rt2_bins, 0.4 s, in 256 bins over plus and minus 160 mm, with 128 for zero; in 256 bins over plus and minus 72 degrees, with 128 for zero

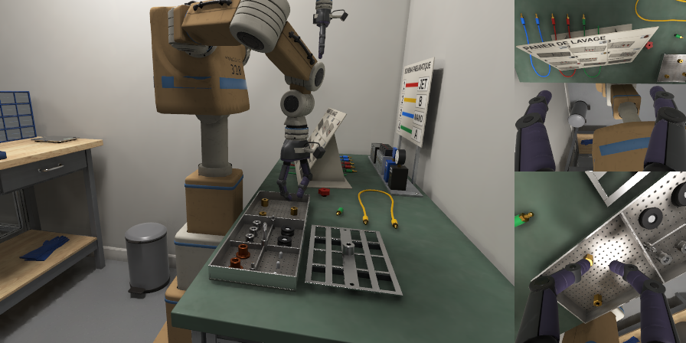R 313 -312 953, 1 0 -100, -67 -74 0, 24, tips 0 -21 145, 0 19 146. L 375 167 1356, 0 0 -100, 0 -100 0, 126, tips 0 75 146, 0 -74 147. Base. Camera 340 -1101 1218, -15 96 -25, 99 16 1

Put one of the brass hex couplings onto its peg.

0 129 148 113 128 128 134 202 128 127 129 128 130 129 128 128 128 128 128 128 0 128 128 128 128 128 128 128 128 128
